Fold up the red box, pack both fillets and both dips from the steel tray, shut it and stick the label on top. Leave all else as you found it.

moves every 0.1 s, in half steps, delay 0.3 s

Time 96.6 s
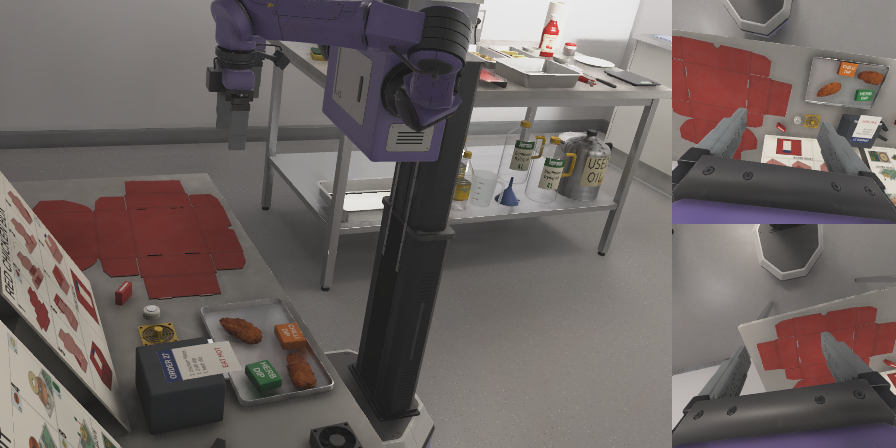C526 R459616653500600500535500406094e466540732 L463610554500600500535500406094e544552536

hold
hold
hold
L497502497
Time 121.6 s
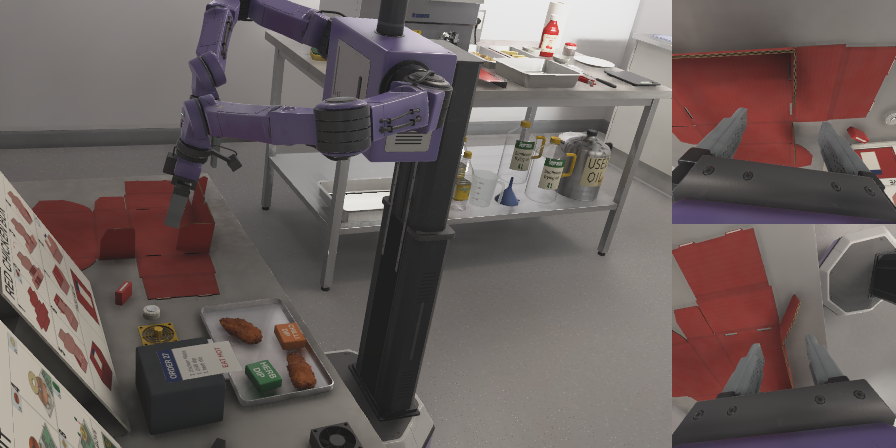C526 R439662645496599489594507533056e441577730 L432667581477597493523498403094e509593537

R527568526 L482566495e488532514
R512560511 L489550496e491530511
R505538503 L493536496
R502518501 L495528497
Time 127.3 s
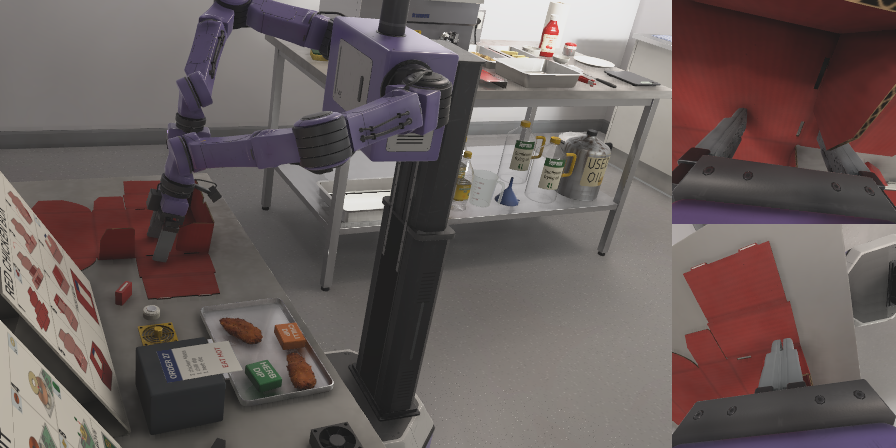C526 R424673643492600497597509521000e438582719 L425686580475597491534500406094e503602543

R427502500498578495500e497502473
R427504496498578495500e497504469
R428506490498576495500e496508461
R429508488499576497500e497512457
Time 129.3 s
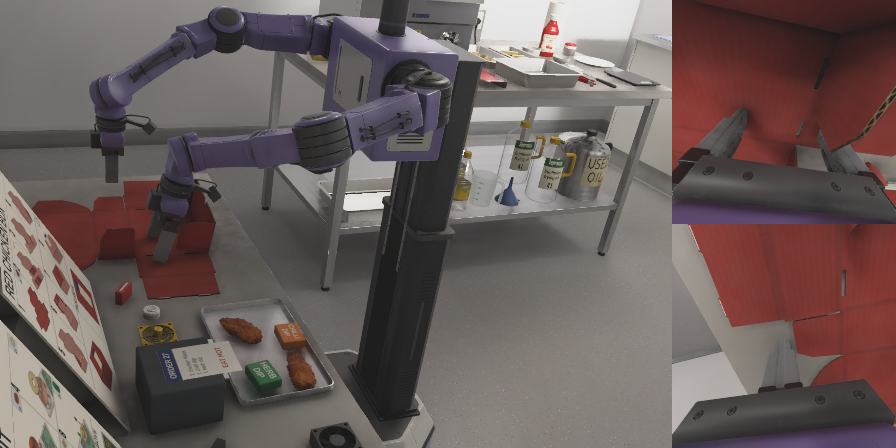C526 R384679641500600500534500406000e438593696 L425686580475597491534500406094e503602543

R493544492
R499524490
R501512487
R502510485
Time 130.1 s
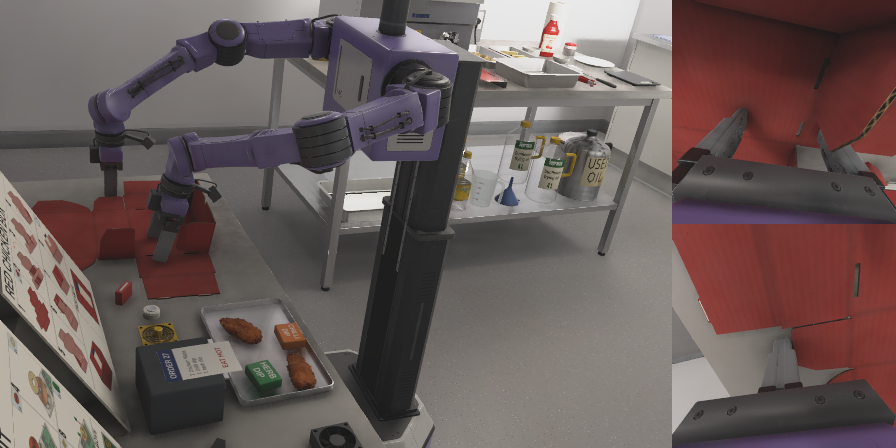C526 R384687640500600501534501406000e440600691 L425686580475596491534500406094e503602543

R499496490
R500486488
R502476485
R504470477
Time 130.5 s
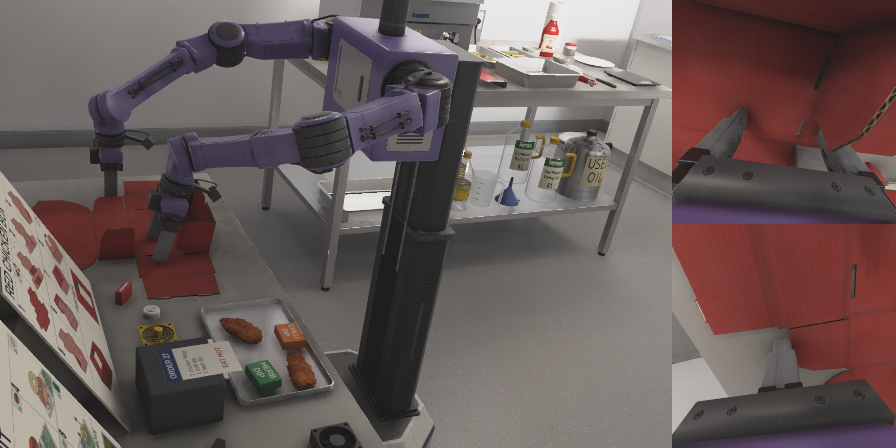C526 R384687639500600501534501406000e440600691 L425686580475597491534500406094e503602543

R507470472495500497500
R509470464483500493500
R511474460468500487500
R515480453459500484500
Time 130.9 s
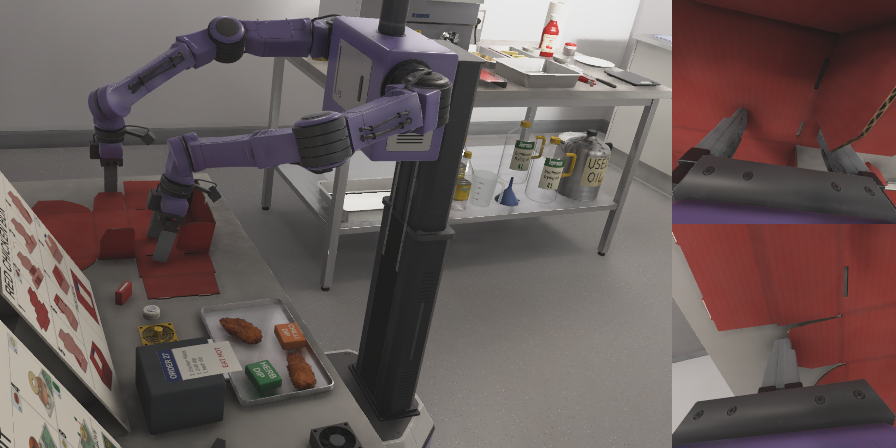C526 R384683638499600501534502406000e439596692 L425686580475597491534500406094e503602543

R517488450455500482500
R517496445457498483500
R510496453464500487500e496524528
R509492455475500491500e500518509
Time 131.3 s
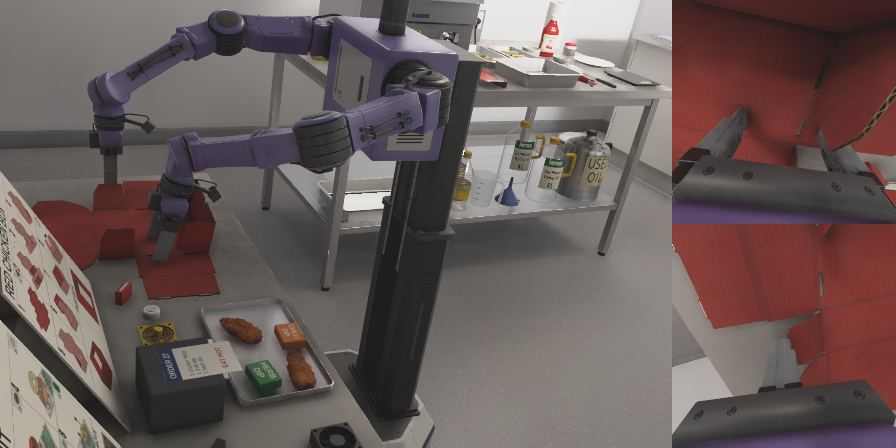C526 R385676634505599484534484407000e438595698 L425686580475596491534500406094e503602543

R512494454489500499500e503506495
R514498446500500512500
R515506444508502523500
R516514447515502531500 L498526499
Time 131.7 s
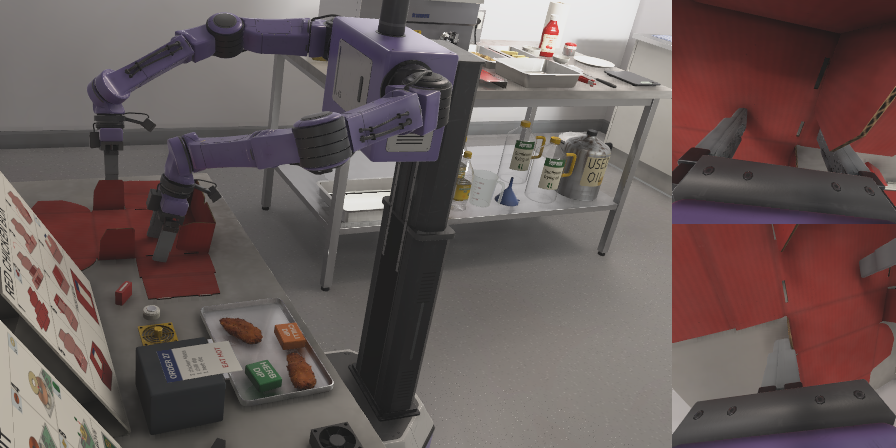C526 R389675626512593465532463413000e437598700 L425686580475597491534500406094e503602543

R514524451519504531500
R512534454524504527500 L499526497
R509544459527506522500
R505552471530506517500
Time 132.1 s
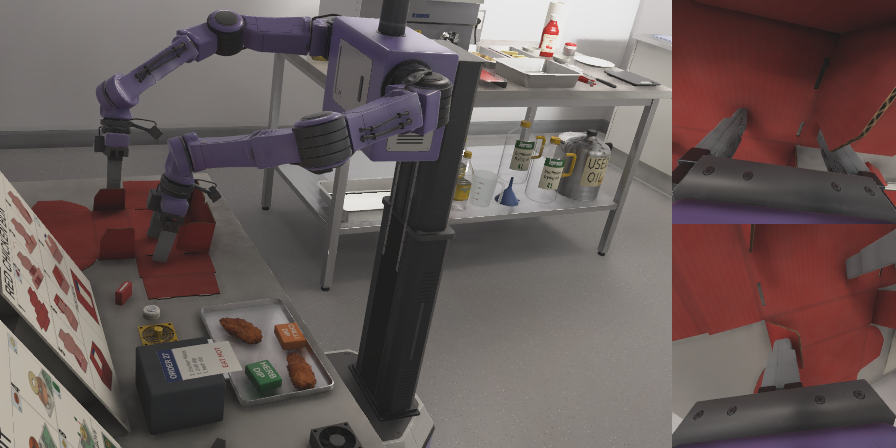C526 R392676616499595470536473411000e438593695 L425686580475597491534500406094e503602543

R503554479527506513500
R500546488520504509500
R497532494511502504500
R496530495
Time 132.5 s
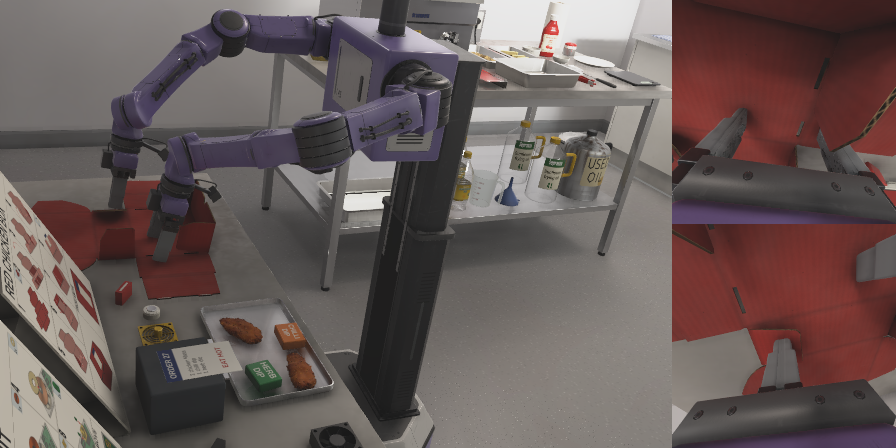C526 R395683610485598486535492407000e443595680 L425686580475596491534500406094e503602543

hold
hold
hold
hold
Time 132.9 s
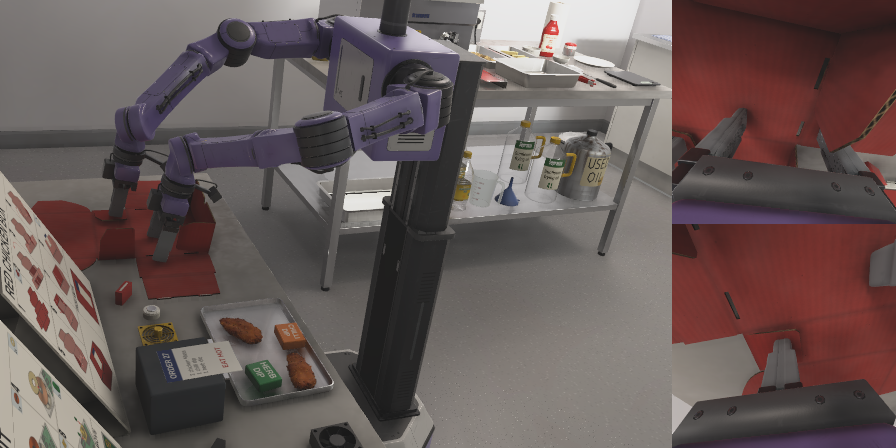C526 R395684610482598493534500406000e445596677 L425686580474596491534500406094e503602543

R497522498
R492492507497500498500e486484522
R487458520494498494500e476462546
R478438543497498485500e474462559
R472438562502498476500
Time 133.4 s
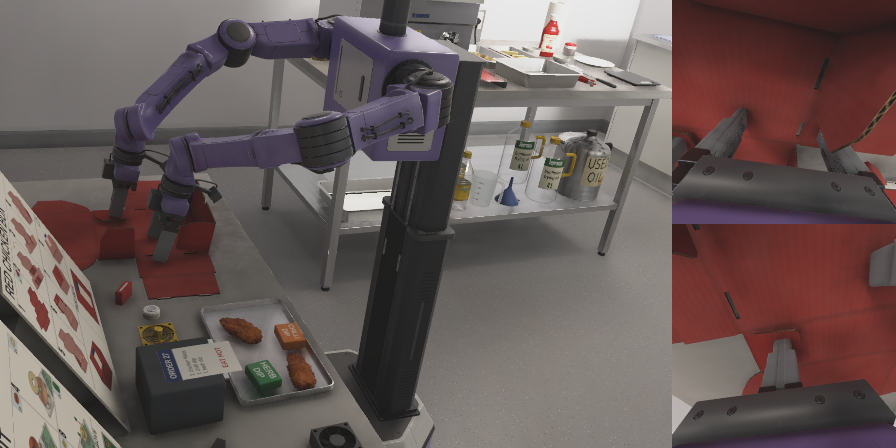C526 R395684610482598493534499406000e445596677 L425686580475596491534500406094e503602543

R470462570511500472500
R470482566518496476500
R476486546518466487500
R485480526514432499500
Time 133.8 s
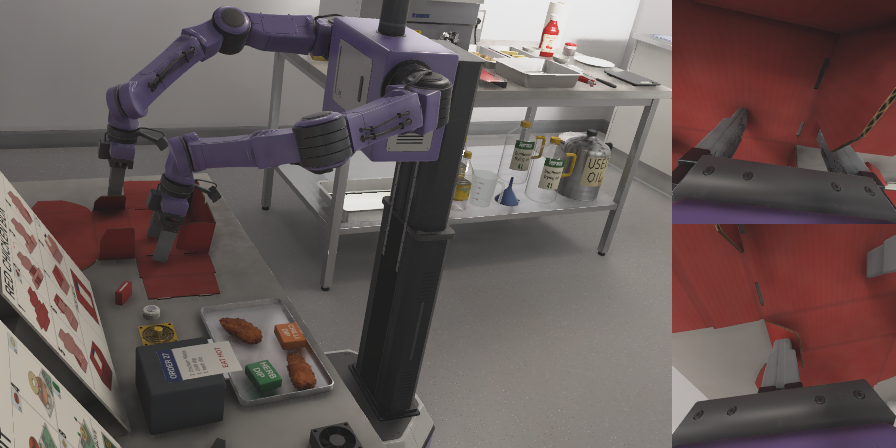C526 R391674619493599493535496406000e441591686 L425686580475596491534500406094e503602543

R490474513509406505500e494488522
R493470505505400507540
R493470501503398506540
R495474493503400506540
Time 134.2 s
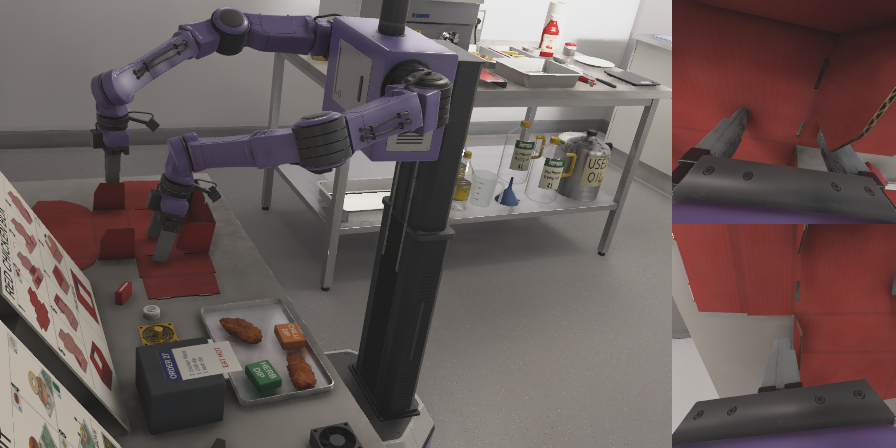C526 R389670625497600501563502422000e441591687 L425686580475596491534500406094e503602543

R498488483505398507540
R502502476505400507540e498508503
R505518475505398507515e497520505
R503526479503404506500e497524510
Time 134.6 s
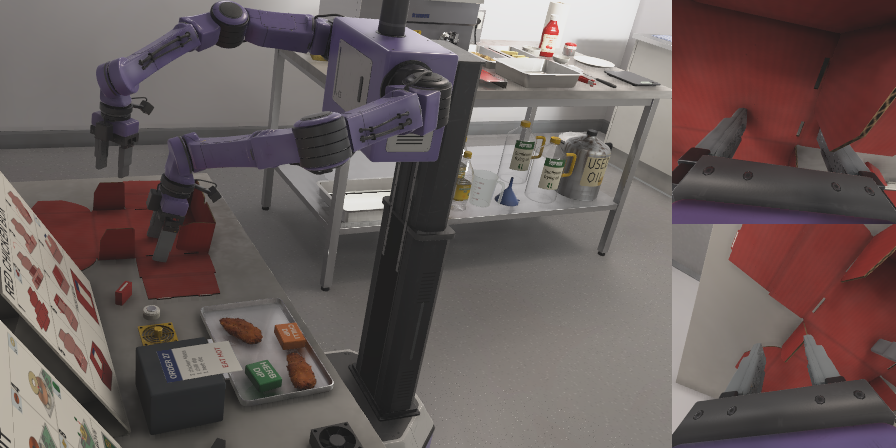C526 R389665625492600499596508474079e440588691 L425686580475596491534500406094e503602543

R501524487502434505500e496518507
R498514492501468503500
hold
hold
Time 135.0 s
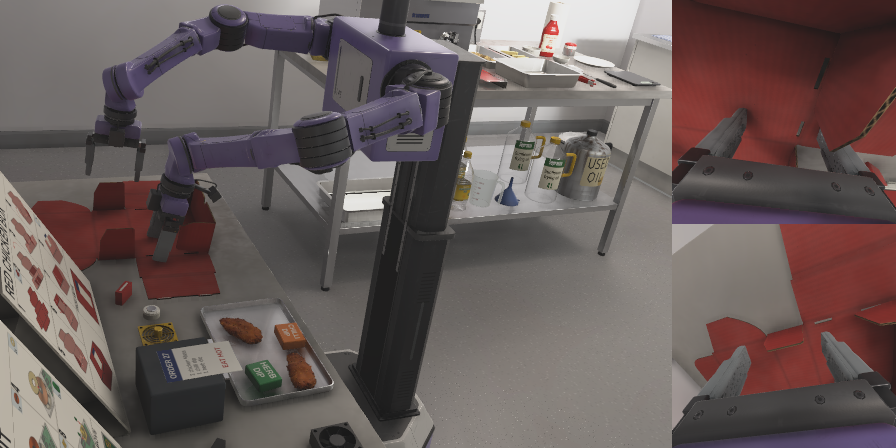C526 R390667622489599496594512531094e439591692 L425686580475596491534500406094e503602543

hold
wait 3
R495506497
hold
hold
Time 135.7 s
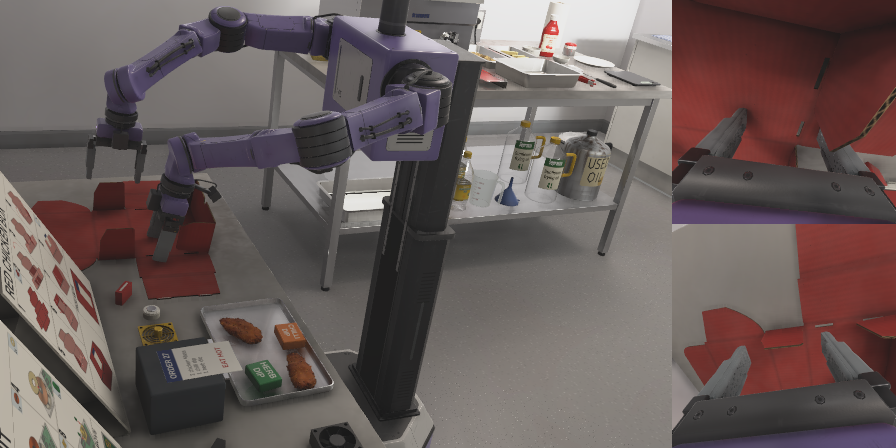C526 R390668621488599496593512534094e439592692 L425686580475596491534500406094e503602543

hold
R495538497
R492570498
R492588498
R492572498
R503540499
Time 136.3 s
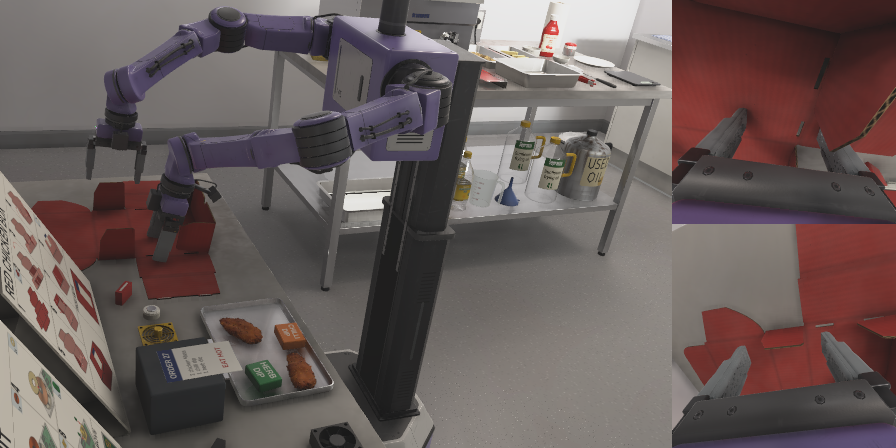C526 R390671621488599496593512534094e440594690 L425686580475596491534500406094e503602543

R511512504
R515486506501498498500
R517474507502498497500e491482525
R521466507502500492500
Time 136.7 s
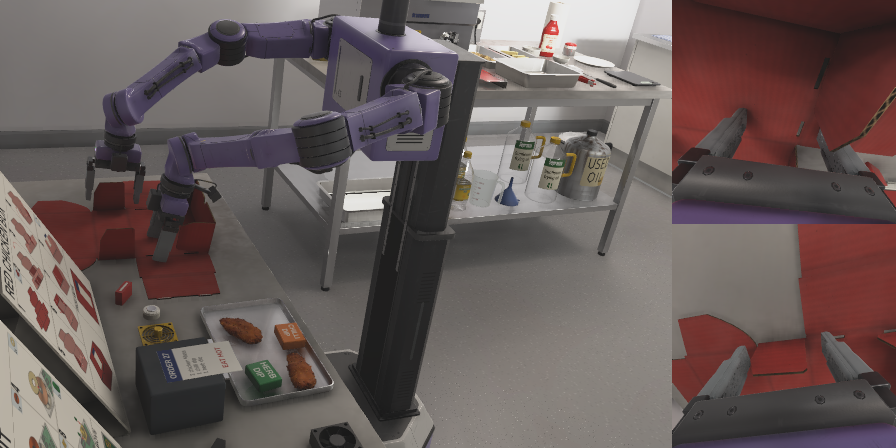C526 R391681621489599496593512534094e440598689 L425686580475597491534500406094e503602543

R529462509504500489500
R536460513506500485500
R542462514508500482500
R547470515507500479500
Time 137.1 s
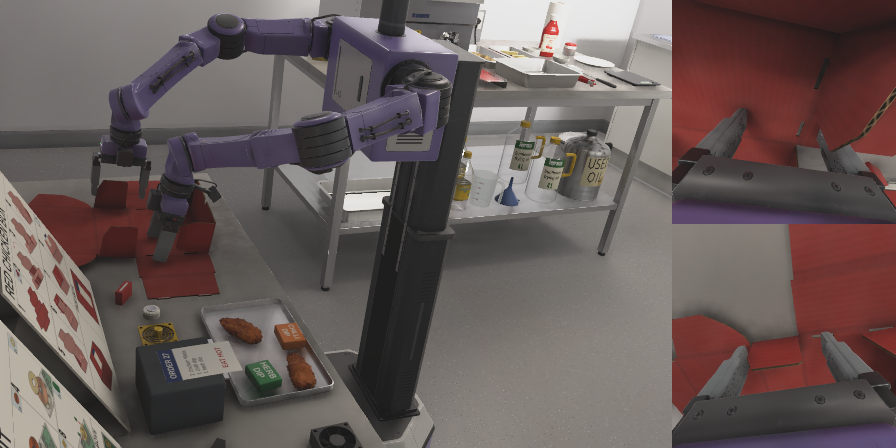C526 R394676623490599496593511534094e439594694 L425686580475597492533500406094e503602542

R552476518508500477500
R556488518509498475500
R556498520508498477500
R552510518e495504520
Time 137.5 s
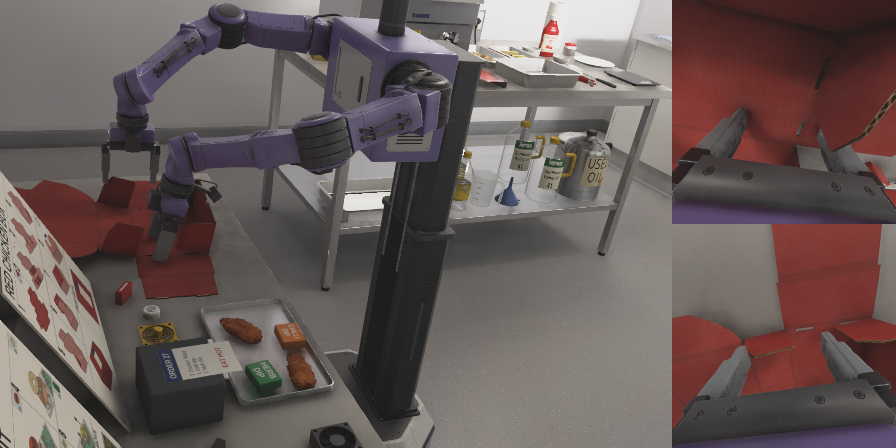C526 R401668625498600499594502534094e438589697 L425686580475597492532500405094e503602543

R548518517504500489500e495506525
R534528512503500495500e497508521
R523534508500500500500e498502515
R511536504501500503500e500504509
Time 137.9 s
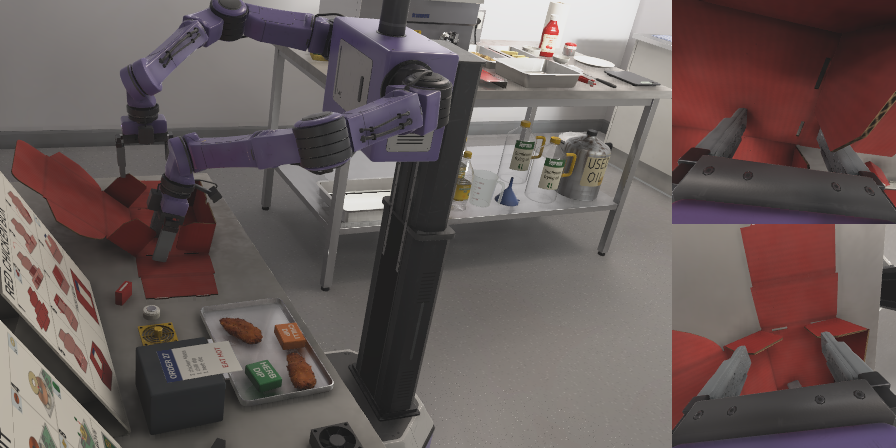C526 R410665628506600502594494535094e438586701 L425686580475596492532500405094e503602543

R505538503500500500500
R499538502502500497500
R496538503503500495491
R496538503
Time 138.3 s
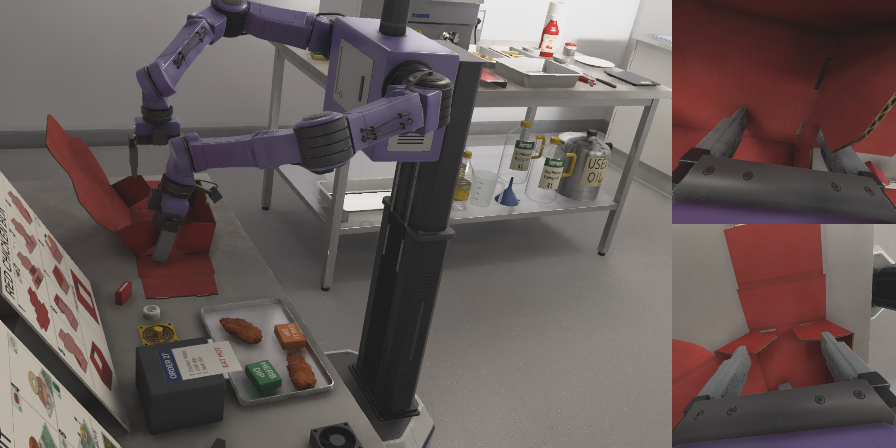C526 R414666630501600500594499534094e437585705 L425686580474596491532500405094e503602543

R496538503505498491481 L497522496
R496536503 L501504498
R495534502504500493491 L503482499
R495536502504500493500 L507446499e513472484
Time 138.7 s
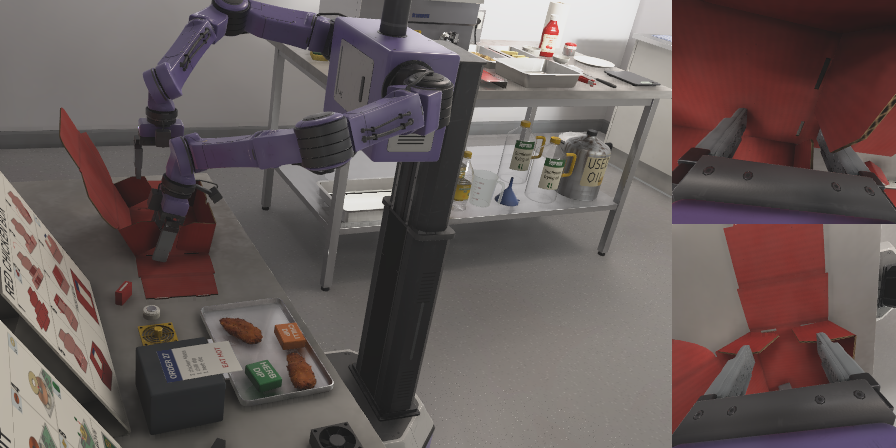C526 R415667630498600499594502534073e437585705 L425686580474596491532500405094e503602543

R496534503503500495494 L506410501e518456480
R495538504 L513390498e523448476
R494536503e499516493 L517390486501500498460e531442474
R494538503e499524493 L531416453502500492460e546458464
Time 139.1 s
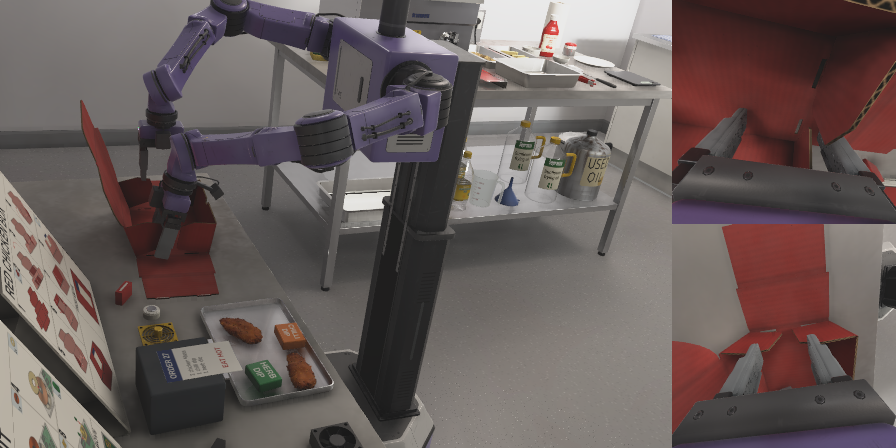C526 R415668629498600499594502534060e437585705 L426682581475596491533500406094e504600541

R492540502 L542454420504500484460e563478457
L552490394506498481460
L554506383507498479460
L555518382507498479476
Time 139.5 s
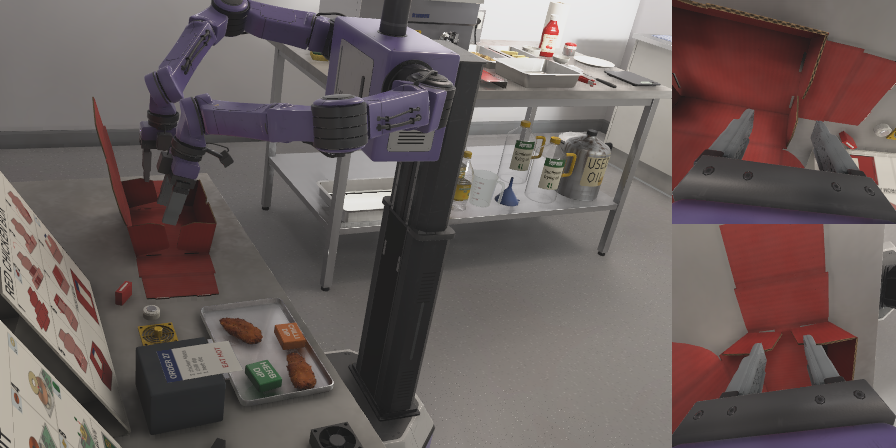C526 R415669630498600499594502535051e437585705 L432662577476597492533500406053e513590534

L548522380507500479500e564512472
L538538384507500479500
L525556390506500481500
L510572407504500484500
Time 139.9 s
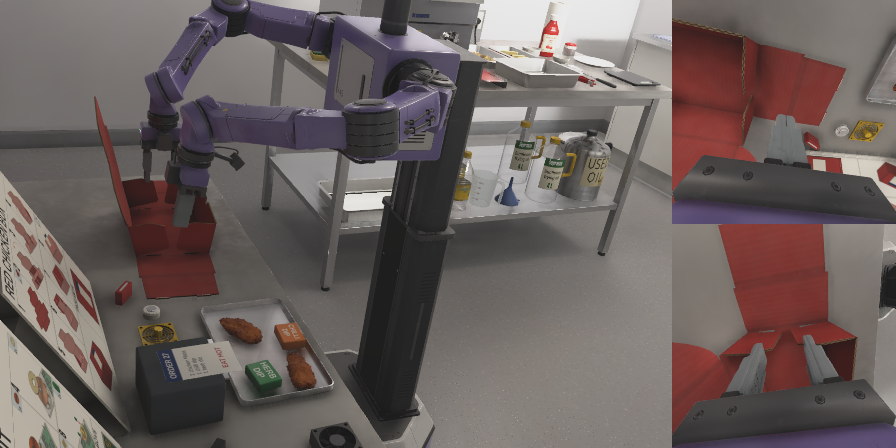C526 R415669629498600499594502534050e437585705 L443662557487599496534500406000e525590528

L501580429502500488500
L496578459502500492500
L491566479e485528506
L490544492
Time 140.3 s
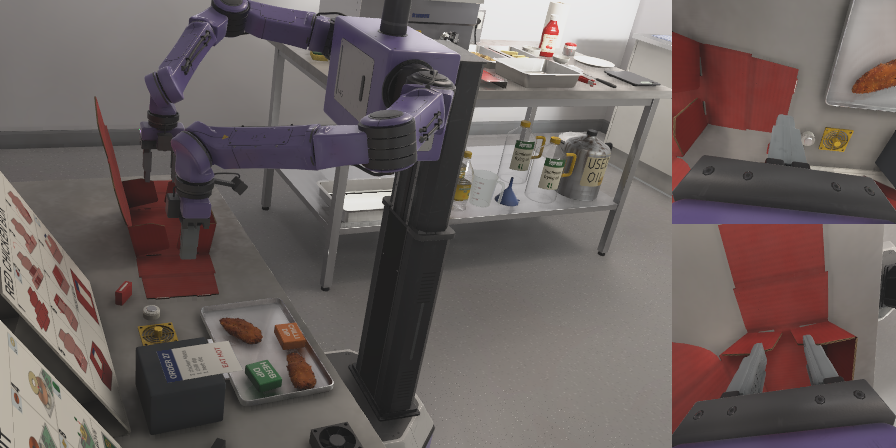C526 R415669629498600499594502534050e437585705 L449670539497600500534500406000e528594527

hold
hold
hold
hold
